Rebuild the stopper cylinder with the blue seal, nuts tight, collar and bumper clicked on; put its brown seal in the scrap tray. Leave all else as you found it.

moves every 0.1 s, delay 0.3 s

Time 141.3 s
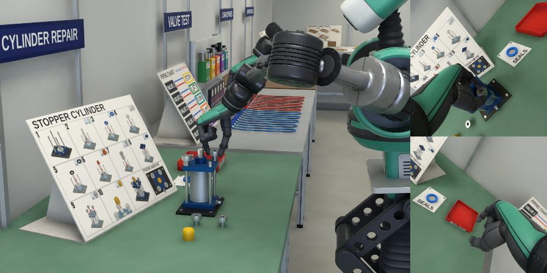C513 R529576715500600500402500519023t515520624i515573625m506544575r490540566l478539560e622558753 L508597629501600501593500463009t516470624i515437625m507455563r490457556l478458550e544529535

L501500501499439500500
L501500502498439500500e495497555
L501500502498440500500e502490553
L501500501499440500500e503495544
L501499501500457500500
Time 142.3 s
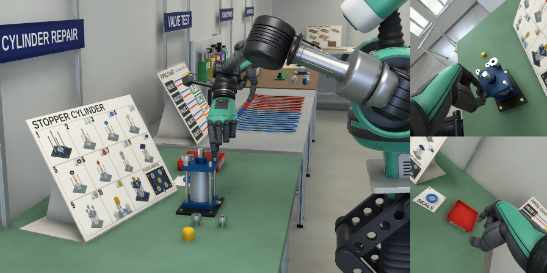C513 R529576716500600500402500519023t515520624i515573625m506544575r490540566l478539560e622558753 L508597630499600500512500599009t515470624i515437625m507455563r490457556l478458550e536524579

L500499500500511500500t500501500i500499500
L500498500500527500500
L499496499500546500500t499502500i500499500e505485475
L499495499500557500500t499502500i500499500e507483464
L500496499500560500500t499503500i500499500e508487457
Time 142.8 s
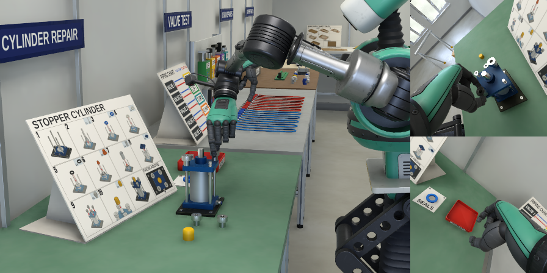C513 R529576716500600500402500519023t515520624i515573625m506544575r490540566l478539560e622558753 L508597630500600500523500597011t515471624i515434625m507455563r490457556l478458550e536524579

L500497499500561500500t500502500e509494450
L499499498500560500500m500500501
L499500498500560500500i500499500m500501505r500501502l500501501e513508443
L500500499500560500500m499501506r500502506l501502505
L501500499500555500500i500499500m499500506r500502505l500502504e515515454
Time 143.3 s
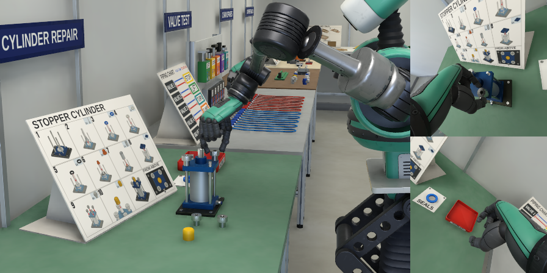C513 R529575716500600500402500519023t515520624i515573625m506544575r490540566l478539560e622558753 L508595630500600500593500537015t514474624i515433625m507455563r490457556l478458550e540517559

L500500499501548500500m499499504r500502507l501501506
L499500500501544499500m500499503
L499499500501542499500m500500502r500500504l501500504
L499500500501540499500m500500502r500500502l500500502
L499500500501538499500m500500502
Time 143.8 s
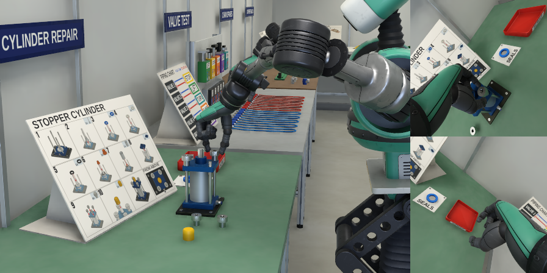C513 R529576716500600500402500519023t515520624i515573625m506544575r490540566l478539560e622559753 L508595629500600499574500433016t514474624i515431626m506455570r490460563l479461556e547524535

L499500500501540499500m500500502
L499500501500543499500
L500500501500546499500
L500500501500552499500m500501501e480516531
L501500501500558499500
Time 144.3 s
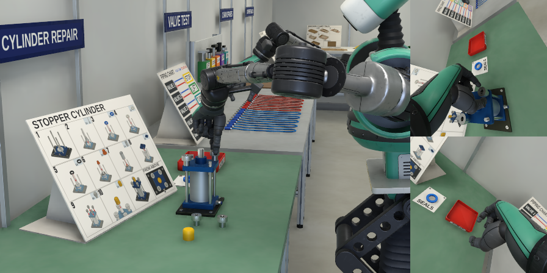C513 R529576716500600500402500519023t515520624i515573625m506544575r490540566l478539560e622558753 L508595629499600499517499401016t514474624i515431626m506455572r490460566l479461559e545534531

L501501502500560500500e478509552
L501503501500561500500m500500501
L501504501499561500500e487503558
L501505501498555499500e493502552
L500502501498533500500e497499532
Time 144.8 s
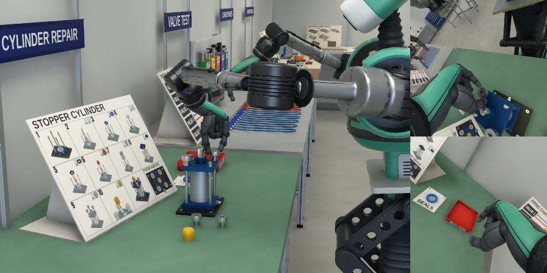C513 R529576716500600500402500519023t515520624i515573625m506544575r490540566l478539560e622558753 L508595630499600501420500440016t514474624i515431626m506457574r490460566l479461559e535543548

L500501500499512500500
hold
hold
hold
Li500501500
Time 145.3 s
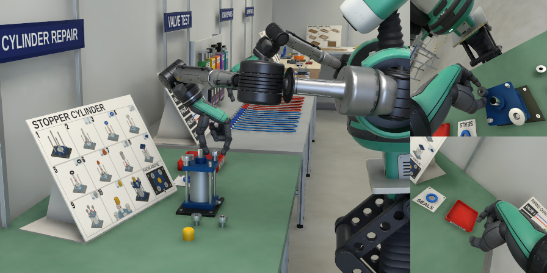C513 R529576716500600500402500519023t515520624i515573625m506544575r490540566l478539560e622559753 L508597630500600501400500499016t514474624i515431626m506457574r490460566l479461559e531544568

L500499500499499500500t500496501i500506500
L500499499499497500500
L500500499500492500500t500496500i500506500
L500500500501485500500t500499499i500502499
L500500499500468501500t501492498i501508498m500500499e503500471
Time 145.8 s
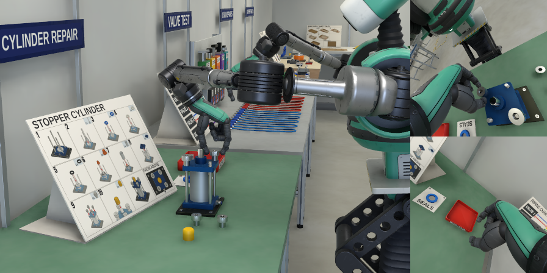C513 R529576716500600500402500519023t515520624i515573625m506544575r490540566l478539560e622559753 L508597630500600500400500498013t514473625i515434626m506457574r490460566l479461559e531544568

L500500499500450500500t502486496i502514495m500500497r500500497l500500498
L500500498501441500500t504481495i503517495l501500497e513496445
L500500497501439500500m500500497r500500497
L500499497501439500500m500500497r500500497l501499498e522487449
L501500498501441500500t505484495i503517494m500500497r500500497l500500498
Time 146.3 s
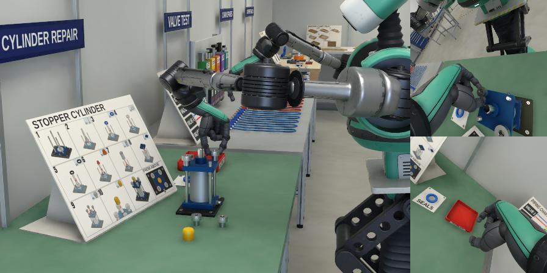C513 R529576716500600500402500519023t515520624i515573625m506544575r490540566l478539560e622559753 L508597630500600499417499444009t513471624i515437625m506456573r490460564l479461558e533544556

Re500501500 L502500498501448500500m500500497l500500498e521480469
L502500499501455500500m500500497r500500497l500500498e517475482
L502500499501459500500
L502500499501461501500m500500497r500499497l500499498
L502500499500462500500e506480502
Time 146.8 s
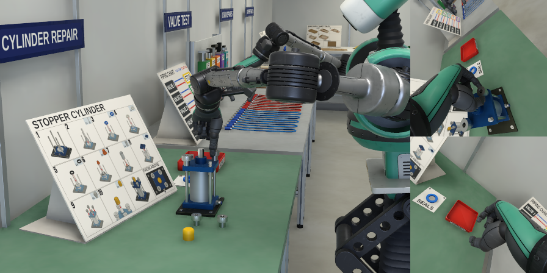C513 R529576716500600500402500519023t515520624i515573625m506544575r490540566l478539560e622559753 L507597630500600499506499400008t513469624i516436626m507456568r490460560l479460554e543537533

L502500500500462500500t506484495m500500497l500499498e499497503
L502501500499457500500i501517494m500499498r499499499e491513505
L502500500500451501500
L502500501500446501500
L501500502499442501500r500498499l500499500
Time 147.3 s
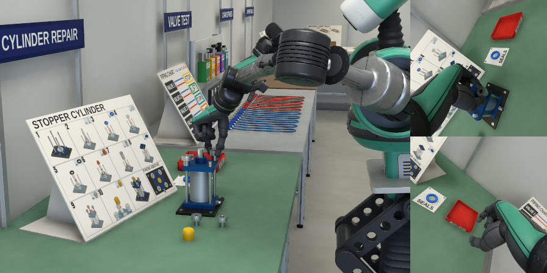C513 R529576716500600500402500519023t515520624i515573625m506544575r490540566l478539560e621559753 L508597629501600500565500424008t513469624i517437625m507456565r491459557l479459552e547528531

L501500503499440500500
L501500503499440500500e485490559
L500500503499439500500
L500500503499439501500e495493557
L500500503499439500500e502487554
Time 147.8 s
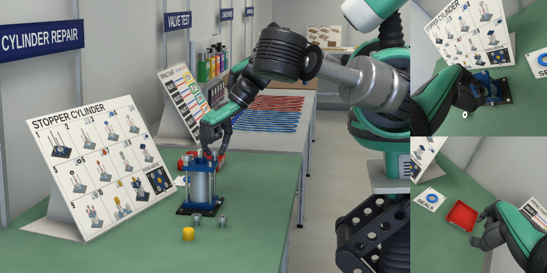C513 R530575715500600500402500519023t515520624i515573625m506544575r490540566l478539560e621559753 L508597629501600501597499524009t515470624i515437625m507455563r490457556l478458551e538528549

L500499502499439500500e502496544
L500499502499453500500
L499500502499477500500
hold
L499500501500499500500
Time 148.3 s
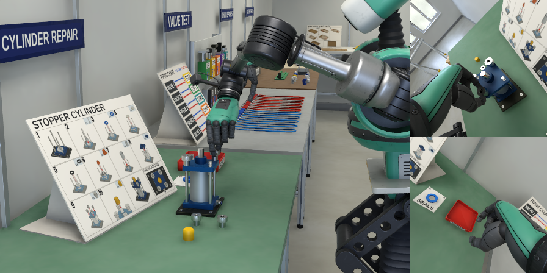C513 R530575716500600500402500519023t515520624i515573625m506544575r490540566l478539560e621559753 L509597629500600501531499595009t514470624i515437625m507455563r490457556l478458551e536524576

hold
L498499501500504500500t502492498i501509498
L498499500500510500500t499500500i500501500
L498498500500524500500t500501500i500499500e504487491
L498496500500543500500t500502500i500499500e510473483
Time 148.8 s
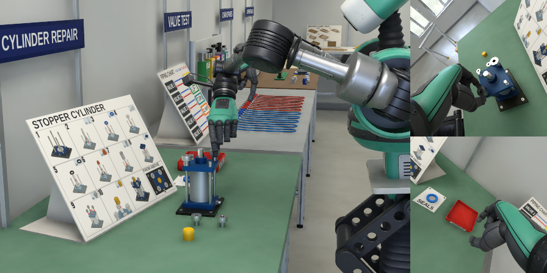C513 R530575716500600500402500519023t515520624i515573625m506544575r490540566l478539560e621559753 L509597630500600500512500599008t515469624i515436625m507455563r490457556l478458551e535526579

L498495499500556500500t500502500i500499500e510476470
L500496498500560500500t500503500i500498500
L500498498500560500500
L499499499500560501500m500500501e509502445
L499500499500560500500m500501505r500501502l500500503
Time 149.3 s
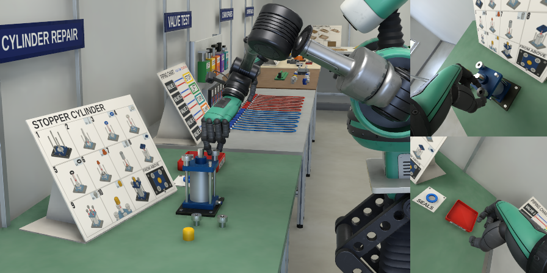C513 R530576716500600500402500519023t515520624i515573625m506544575r490540566l478539560e621559753 L508595630501600500572500569013t515473624i515433626m507455563r490457556l478458551e538518571

L500499499500560500500m500500506r500502506l501502505e515513444
L500500499500557500500t500501500m500503505r500502504l501504504
L500499500501550500500m500502504r500503504l501502504e513514464
L499499500501544500500m500501504r500502503l500500502
L499499500501542500500r500501503l500500502
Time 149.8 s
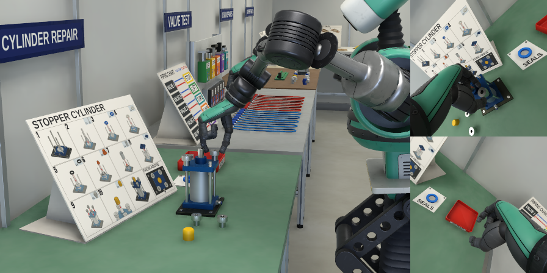C513 R529576716500600500402500519023t515520624i515573625m506544575r490540566l478539560e622559753 L508595629501600499597499476015t514474624i515432626m507456567r490458558l478458554e544520543

L499500500501540499500r500500502l500500502
L499500500501539499500t501500500m500499502r500500502e494530493
L499500500501540499500
L500500499500542499500r500499501
L500500501500545499500r500499501
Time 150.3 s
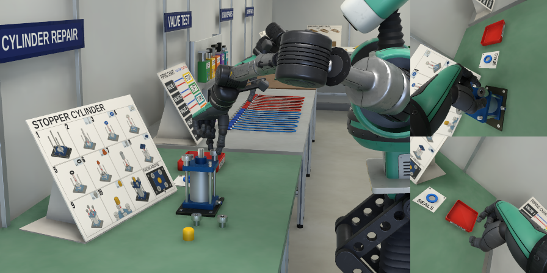C513 R529576716500600500402500519023t515520624i515573625m506544575r490540566l478539560e622559753 L508595630499600499541499409015t514475624i515431626m507458573r490461564l478461558e547529531

L500500501500551499500e480516530
L500500501500557500500
L500501502500560500500e479509549
L501502502500561499500
L501503501499561499500e487503557
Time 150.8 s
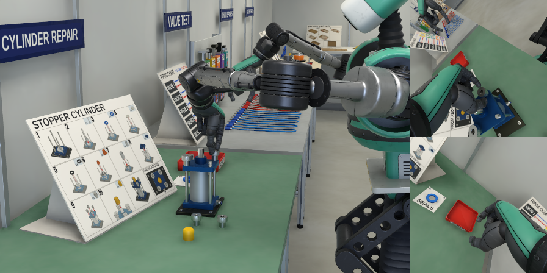C513 R529576716500600500402500519023t515520624i515573625m506544575r490540566l478539560e622559753 L508595629499600499458499409016t515475624i515432626m507457574r490460566l478461559e540541537

L501505500499558500500
L500503500498538500500
L500501500498515500500
hold
hold
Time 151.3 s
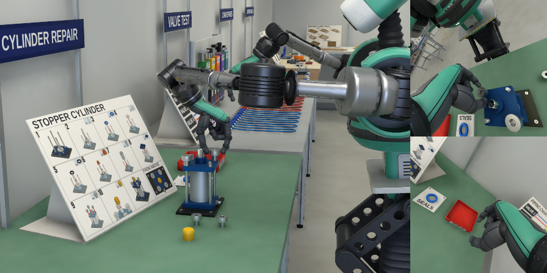C513 R529576716500600500402500519023t515520624i515573625m506544575r490540566l478539560e621559753 L508596630500600502401500486016t515475624i515432626m507457574r490460566l478461559e531545564

hold
hold
L500500501500499501500t500496500i501507499
L500500500500497501500
L500499499500493500500t500496500
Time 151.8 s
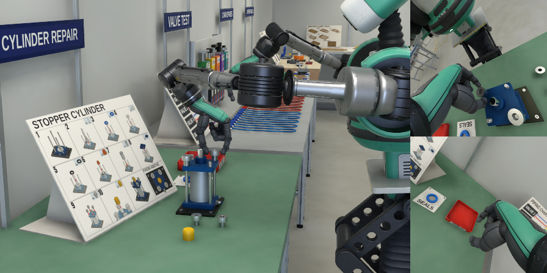C513 R529576716500600500402500519023t515520624i515573625m506544575r490540566l478539560e621559753 L508596630500600500400500499016t515475624i515432626m507457574r490460566l478461559e531545568

L500499499500485500500t500499500i499500500e501497488
L500500499500467500500t500495499i500506499
L500500499501450500500t502488497i502512497m500500497r500500497l501500498e507498454
L500500498501442500500t502483495i503517494
L500499497501439500500t503484495m500500497r500500497l501499497e518495444
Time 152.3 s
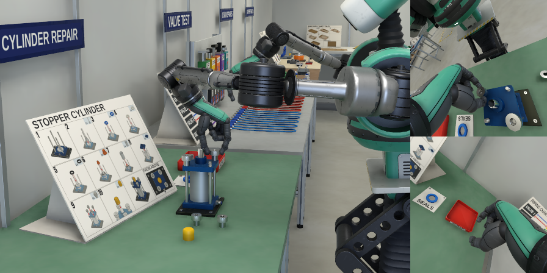C513 R529576716500600500402500519023t515520624i515573625m506544575r490540566l478539560e622559753 L508596630499600499402499481011t515472624i515435625m507457574r490460566l478461559e531545565

L500499497501439500500t504483495i502517494m500500497r500500497
L501499498501441500500t505484496m500500497r500500497l500500498e523485457
L501499498501447500500m500500497r500500497l500500498e521477469
L501499498501454500500m500500497r500500497l500500498
L501500499501458501500e514472490
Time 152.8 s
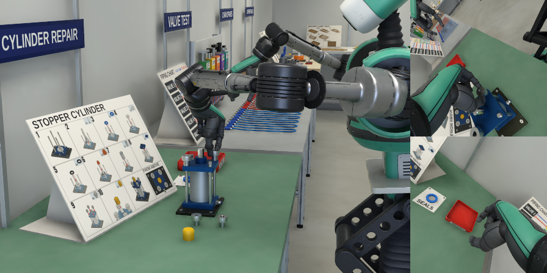C513 R529576716500600500402500519023t515520624i515573625m506544575r490540566l478539560e622559753 L508597630500600499470499405008t513470624i515437625m507457570r490460562l479460556e539543540

L502500499501459501500m500500497r500499498l500499498
L502500499500460500500e505486499
L502500500500460500500e497504502
L501500500500457500500t505485495m499499498r499499499l500499498
L501500500500454501500
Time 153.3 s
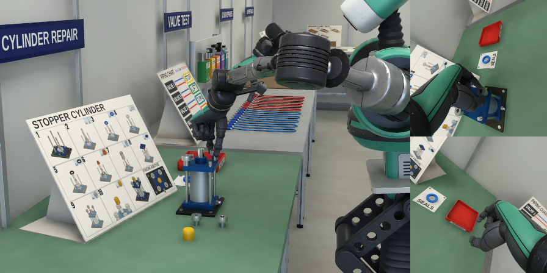C513 R529576716500600500402500519023t515520624i515573625m506544575r490540566l478539560e622559753 L508597629500600500543500410008t514469624i515436625m507456566r490460558l479460553e547530531

L501500501499449501500
L501500501499444501500t503485495m500499499r500499499e482486548
L501500502500441500500
L501500502500439500500e485493558
L501500502499439500500
